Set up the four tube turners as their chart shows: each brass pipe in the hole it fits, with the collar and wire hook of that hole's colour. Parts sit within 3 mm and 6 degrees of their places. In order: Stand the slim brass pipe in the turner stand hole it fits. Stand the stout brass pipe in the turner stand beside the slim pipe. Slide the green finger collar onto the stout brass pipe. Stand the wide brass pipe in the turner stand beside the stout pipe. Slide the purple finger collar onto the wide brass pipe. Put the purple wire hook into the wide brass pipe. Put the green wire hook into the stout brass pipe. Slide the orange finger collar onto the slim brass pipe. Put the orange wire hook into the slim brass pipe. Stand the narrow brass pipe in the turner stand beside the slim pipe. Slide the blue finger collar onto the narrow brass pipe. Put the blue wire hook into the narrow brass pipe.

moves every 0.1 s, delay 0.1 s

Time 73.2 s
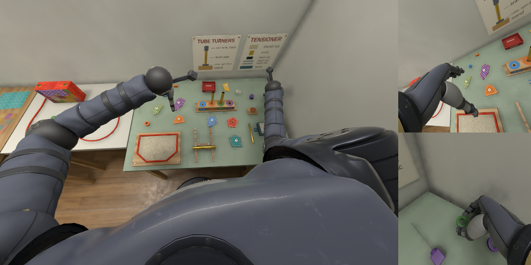C565 R610663395493591542598499519018t516523624i515568626m506543567r490541560l479540554e572620290 L467615347500600500533500406096t515512623i521394624m504394625r487393622l472396602e404579285

R496497499500498500500
R492495498500496500500
R486492497500493500500
R480489496500490500500
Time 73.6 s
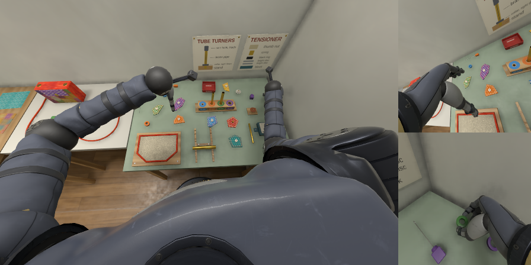C565 R608662394492591541598499521018t516523624i515568626m506543567r490541560l479540554e572620289 L467615347500600500533500406096t515512623i521394624m504394625r487393622l472396602e404579285

R473486494500487500500e506504484
R468483493500484501500
R466480492500483501500t500505500i501494499m500500501
R465479493501482501500t500506499
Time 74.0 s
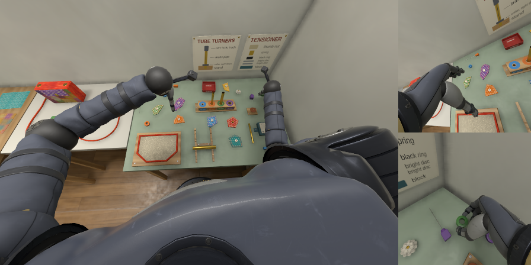C565 R597656392484591539592500539018t516523624i515568626m506543567r490541560l479540554e574622283 L467615347500600500533500406096t515512623i521394624m504394625r487393622l472396602e404579285

R464480493501482500500t500507499i501493498m500501499r499501499
R464480493500482500500t500509498i501492498m500501498r499501498l500501499
R464480493500482500500i501491498l500501498
R464479493500482501500t500510498i501491498m500500497r500501497
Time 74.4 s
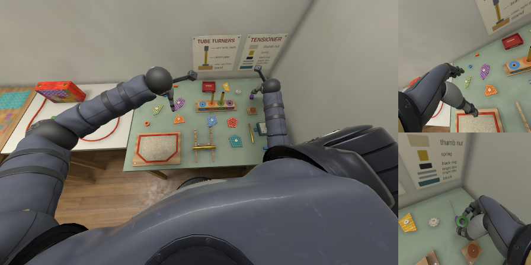C565 R581647389474590534579499562018t515523624i515567625m506544567r490542560l479540554e576623278 L467615347500600500533500406096t515512623i521394624m504394625r487393622l472396602e404579285

R463480492500481501500t501508498i501492498l500501498e512496498
R464480493500481501500t501509498i501491498m500501498r500501498e512495501
R464480493500482501500i501490498e509495504
R463480493500482501500
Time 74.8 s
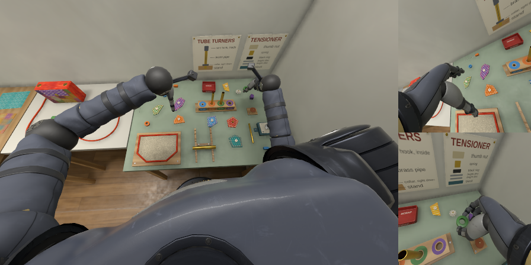C565 R565638385465590526559499581018t515523624i515567625m506544564r490543557l478542551e581621277 L467615347500600500533500406096t515512623i521394624m504394625r487393622l472396602e404579285

R464483493501482500500t501507499i501493499
R464488493501482500500t501508499
R465494494500483501500t501507499
R468500494500484501500t500504500i500495499m500499502r500499501l501499501
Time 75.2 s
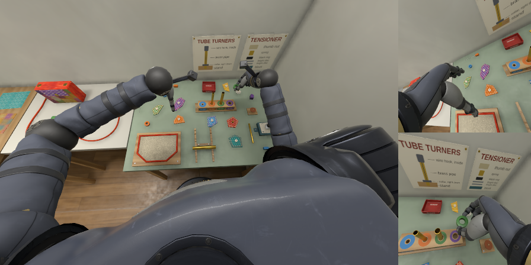C565 R548631382460590517535499594018t515523624i515568626m506545563r490543557l478542551e583620280 L467615347500600500533500406096t515512623i521394624m504394625r487393622l472396602e404579285

R473506495500486501500m500499503r500499502l501499502
R478509496500488501500m500499503r500499503l501499503
R485508497500492500500m500500503
R490506498500495500500
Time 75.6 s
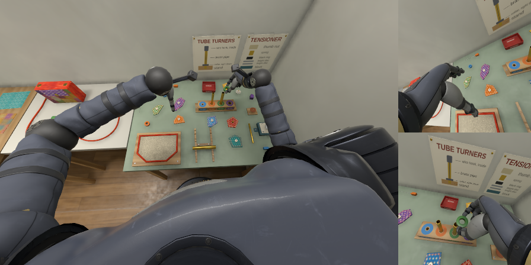C565 R536633379456590507515499599018t515523625i515568626m506544566r490542559l479541553e583619282 L467615347500600500533500406096t515512623i521394624m504394625r487393622l472396602e404579285

R495503499
hold
hold
R500501500
R500502500
